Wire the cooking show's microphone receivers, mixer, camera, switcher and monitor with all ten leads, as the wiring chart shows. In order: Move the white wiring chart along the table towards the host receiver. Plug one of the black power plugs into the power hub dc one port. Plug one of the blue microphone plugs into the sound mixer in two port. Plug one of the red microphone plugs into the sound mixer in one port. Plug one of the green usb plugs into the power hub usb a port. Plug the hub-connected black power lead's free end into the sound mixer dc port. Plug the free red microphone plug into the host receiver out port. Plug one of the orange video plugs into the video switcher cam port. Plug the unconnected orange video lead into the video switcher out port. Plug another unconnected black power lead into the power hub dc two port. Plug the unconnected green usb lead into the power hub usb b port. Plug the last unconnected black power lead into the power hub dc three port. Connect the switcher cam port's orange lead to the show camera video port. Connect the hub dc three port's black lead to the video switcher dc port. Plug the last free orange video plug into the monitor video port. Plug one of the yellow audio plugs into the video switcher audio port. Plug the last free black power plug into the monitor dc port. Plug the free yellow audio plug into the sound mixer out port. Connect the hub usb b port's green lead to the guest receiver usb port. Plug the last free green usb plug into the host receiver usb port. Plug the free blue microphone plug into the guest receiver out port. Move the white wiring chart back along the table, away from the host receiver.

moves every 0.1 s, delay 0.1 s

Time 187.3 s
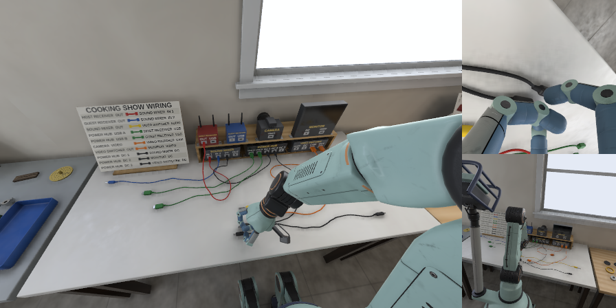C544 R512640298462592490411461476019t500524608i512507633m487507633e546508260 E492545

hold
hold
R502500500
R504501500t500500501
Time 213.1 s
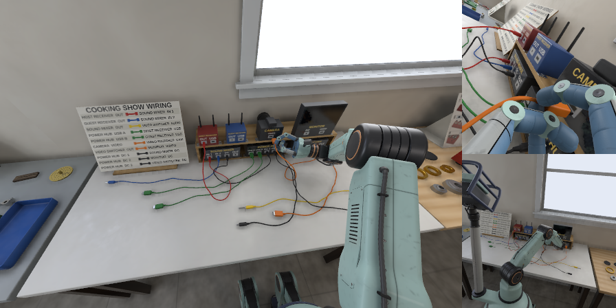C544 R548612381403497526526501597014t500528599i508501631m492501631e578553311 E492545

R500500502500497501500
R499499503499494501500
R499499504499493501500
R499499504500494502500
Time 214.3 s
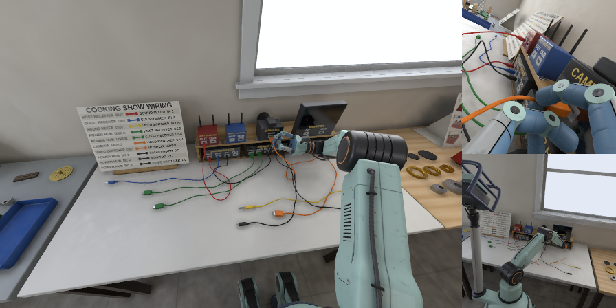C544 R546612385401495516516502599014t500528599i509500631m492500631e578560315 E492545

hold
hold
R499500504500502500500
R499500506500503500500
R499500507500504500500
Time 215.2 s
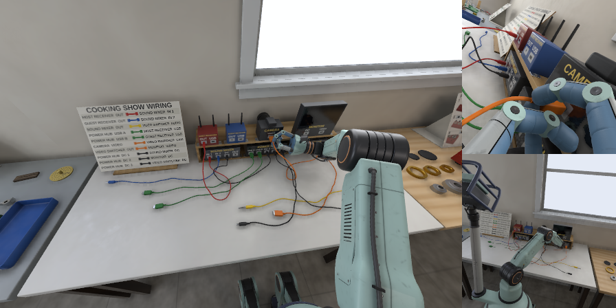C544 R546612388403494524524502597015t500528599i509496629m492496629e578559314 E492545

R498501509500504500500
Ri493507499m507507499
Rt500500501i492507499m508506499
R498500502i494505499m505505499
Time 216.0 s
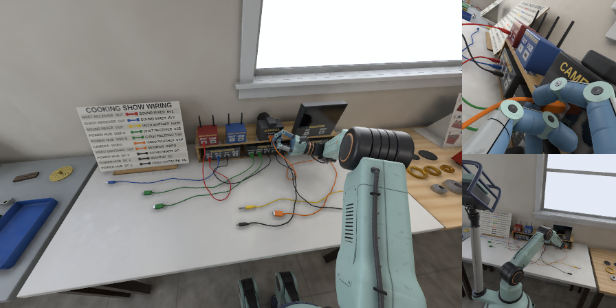C544 R546612387404494528528502596014t500527599i509498630m492498630e577556312 E492545

Rt500500499m506498496
Ri493499496m506499496
Ri493500496m506500496
R500500498t500490513i501504502m498505502
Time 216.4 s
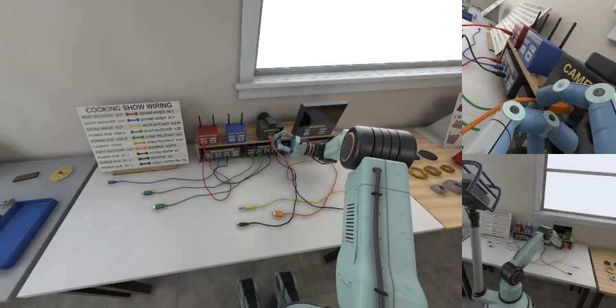C544 R546612386404494528528502596014t500528599i509500630m492500631e577556312 E492545

R500500497t500463532i505507503m495507503
R501500496i505508502m494508502
R501500496i505507502m495507502
R504501496499500499500t500482508i501502500m499502500
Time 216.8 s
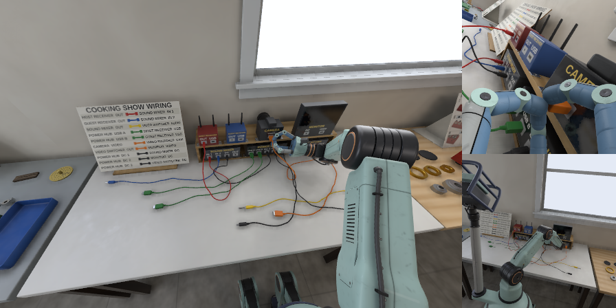C544 R546612385404494528528502596009t500494629i513508633m486508633e577555312 E492545

R512500497497500497500t500486506i499499500m501499500
R522498497496501495500t500488505
R532496496493501492500t500496502
R539493494489501488500t500503499
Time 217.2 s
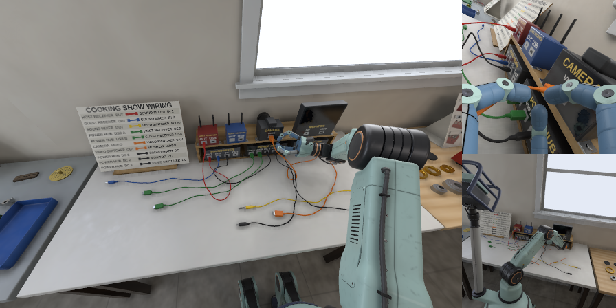C544 R555612383404504529529507595017t500480635i513508633m487508633e581552309 E492545

R537488490488502487500t500505498
R532483486487503486500
R528480482487503486500
R525479479488503486500
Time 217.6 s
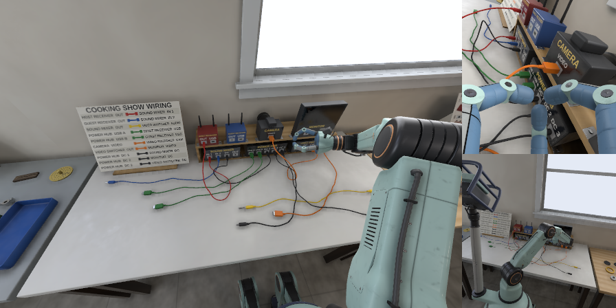C544 R570606377409528530535519592013t500485633i512507633m487508633e584541300 E492545

R526483477488504486500
R527489475488505486500
R528493473489505486500
R528496472489505486500
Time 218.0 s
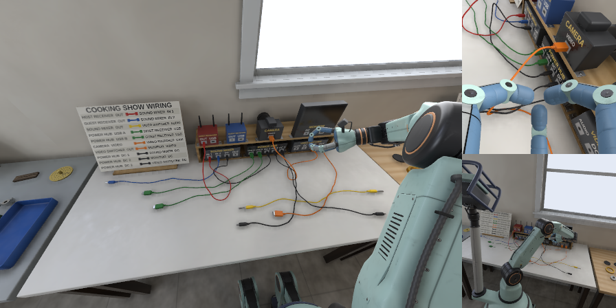C544 R582601366419551529547526585013t500485633i512507633m487508633e582529290 E492545

R529498472489506486500
R529499472489507486500
R529500473489507486500
R529500473490507486500
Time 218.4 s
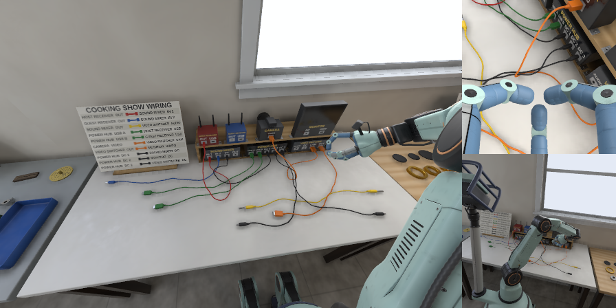C544 R596601353435571526561528574013t500485633i512507633m487508633e579522281 E492545

R529500472491508485500
R529500472491508485500
R529501472491508485500
R529503473492509485500
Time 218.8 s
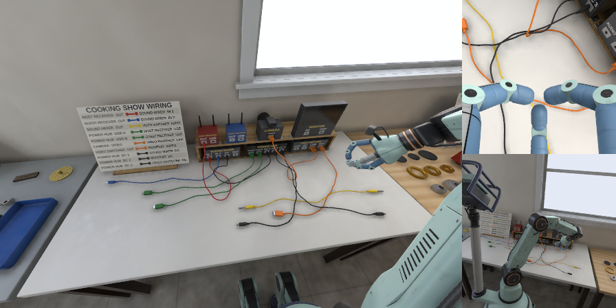C544 R609602341455586523575522562013t500485633i512507633m487508633e575517274 E492545

R527504474493510485500
R526506475493510485500
R525509476493510485500
R525512477494510485500
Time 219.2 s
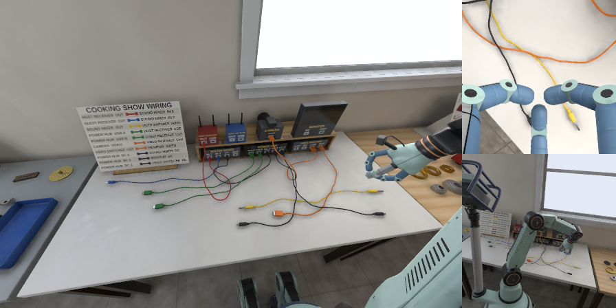C544 R622605329478596519587511548013t500485633i512507633m487508633e570513268 E492545

R523515479495510485500
R521518481496510485500
R518523483496510484500
R516529485496510484500
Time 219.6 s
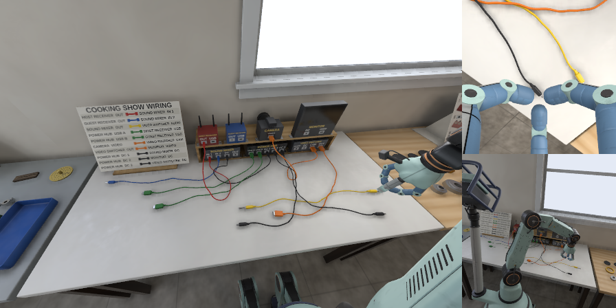C544 R632613320502599514594493534013t500485633i512507633m487508633e567511266 E492545

R513535488497511484500
R511539491498511484500
R509542492499510484500
R508542493500509485500
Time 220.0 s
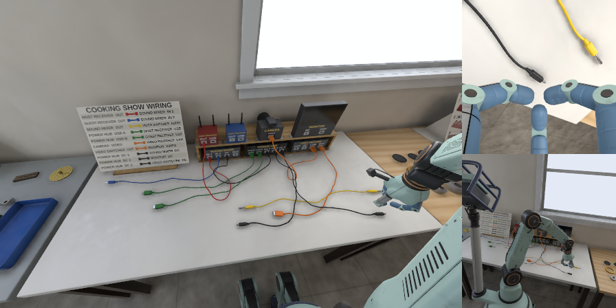C544 R638629315527596507594472519013t500485633i512507633m487508633e568513269 E492545

R504535497500506489500
R501526500500503493500
R499514500
R499505500
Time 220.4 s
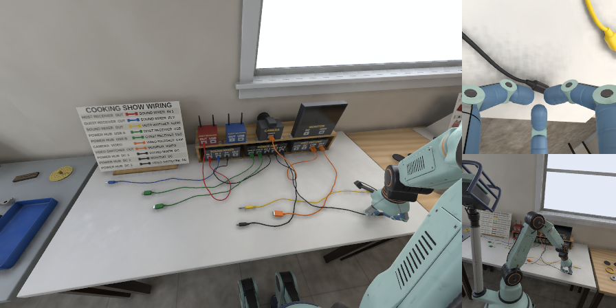C544 R639640313539592505591461514013t500485633i512507633m487508633e571516274 E492545

hold
hold
Rt500506506
Rt500512500
Rt500517491
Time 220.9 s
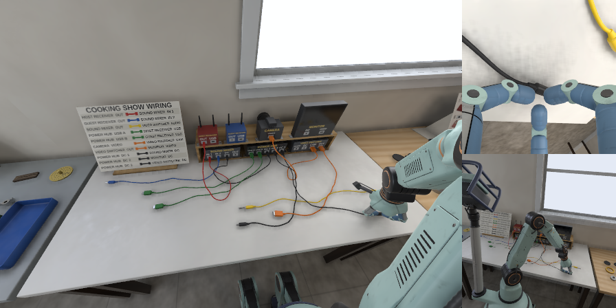C544 R639640314539592505591461514010t500491636i512507633m487508633e571516275 E492545

Rt500517490
Rt500516489
Rt500515487
Rt500514486
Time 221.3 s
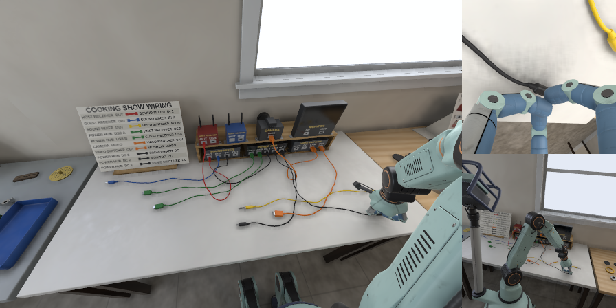C544 R639640314539592505591461514011t500511622i513508633m487508633e571516275 E492545

Rt500513485
Rt500511485
Rt500508488
hold
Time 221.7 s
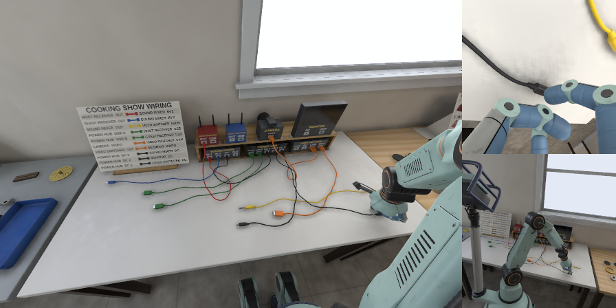C544 R639640314539592505591461514021t500526604i513508633m487508633e571516275 E492545

hold
R499501500501502500500
R497502500501504500500
R496503500500505500500
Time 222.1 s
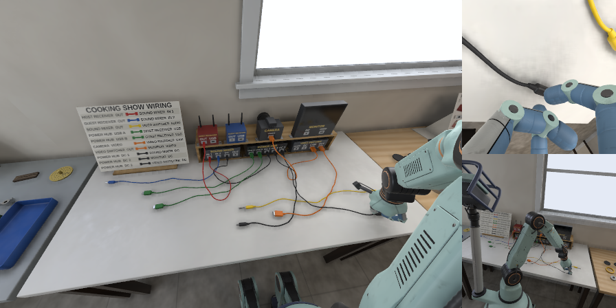C544 R639640314539592505591461511022t500528601i513508633m487508633e571516275 E492545

R496504500500506500500t500500501
R496504500500506500500
R496504500500506500500t500500498
R496503501500505500500
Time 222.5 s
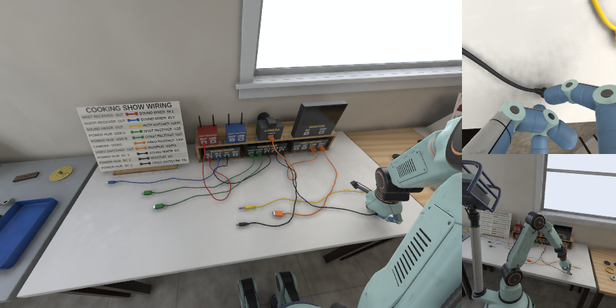C544 R637642313539592501592461503022t500528601i513508633m487508633e571517276 E492545

R497504501500504500500
R498505500
R499506500
R500506500t500500501
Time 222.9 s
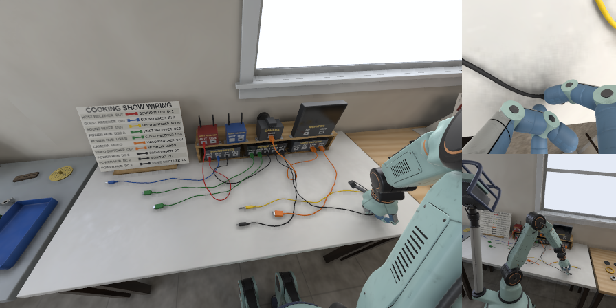C544 R636644314539592500592461499022t500528599i513508633m487508633e571518278 E492545

R501506500
R500506500t500500502
R500505500t500500502
R500500500
